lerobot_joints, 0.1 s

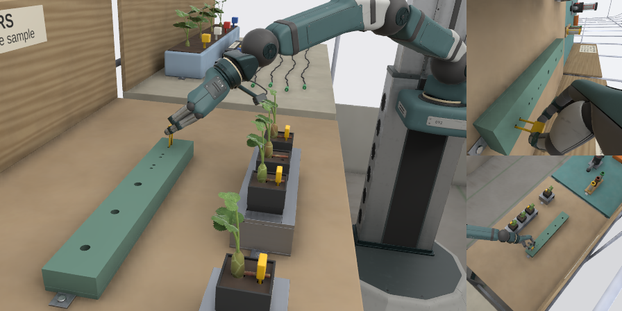R joints 50 60 46 17 -62, 582 -662 896, -8 -73 -68, 100 -10 -1, 7, tips 15 31 124, 16 62 125, 6 44 69. Torso joints 490. Base. Camera 1346 -424 1199, -90 -13 -41, -17 98 5
{"j1.pos": 50.2, "j2.pos": 59.8, "j3.pos": 46.2, "j4.pos": 17.0, "j5.pos": -61.6, "grip.pos": 7, "thumb_x.pos": 15.3, "thumb_y.pos": 31.3, "thumb_z.pos": 123.9, "index_x.pos": 16.2, "index_y.pos": 61.7, "index_z.pos": 125.4, "middle_x.pos": 6.1, "middle_y.pos": 44.0, "middle_z.pos": 69.4, "t1.pos": 489.8, "forward.pos": 0.0, "left.pos": 0.0, "turn_left.pos": 0.0}

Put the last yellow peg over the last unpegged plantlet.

{"j1.pos": 50.1, "j2.pos": 54.0, "j3.pos": 53.4, "j4.pos": 15.6, "j5.pos": -61.6, "grip.pos": 0, "thumb_x.pos": 16.1, "thumb_y.pos": 39.9, "thumb_z.pos": 121.5, "index_x.pos": 17.2, "index_y.pos": 51.2, "index_z.pos": 122.4, "middle_x.pos": 6.1, "middle_y.pos": 44.0, "middle_z.pos": 67.4, "t1.pos": 489.9, "forward.pos": 0.0, "left.pos": 0.0, "turn_left.pos": 0.0}
